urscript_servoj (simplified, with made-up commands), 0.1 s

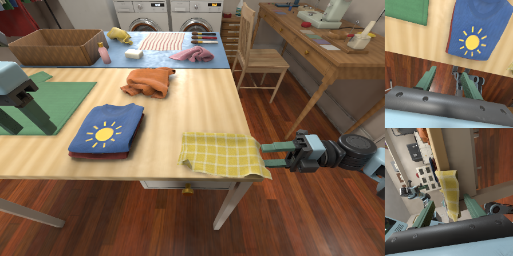R joints 81 69 -66 106 157 -51 -8, 462 -193 801, 3 98 -18, -1 -18 -98, 70. L joints 139 65 -79 118 -73 108 -124, 429 318 948, -1 0 -100, 0 -100 0, 60. Torso joints 273. Base. Camera 233 1 1171, 67 1 -75, 2 -100 0
right: servoj([1.4084, 1.1978, -1.1453, 1.8565, 2.7434, -0.8844, -0.1380])
right: rq_move(94)
left: servoj([2.4288, 1.1423, -1.3781, 2.0655, -1.2715, 1.8848, -2.1626])
left: rq_move(117)
set_torso([0.273])
set_base([0.000, 0.000, 0.0000])

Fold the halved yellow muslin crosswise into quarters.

right: servoj([1.3824, 1.1809, -1.1097, 1.8702, 2.7110, -0.8669, -0.1066])
left: servoj([2.4305, 1.1422, -1.3771, 2.0647, -1.2704, 1.8860, -2.1625])
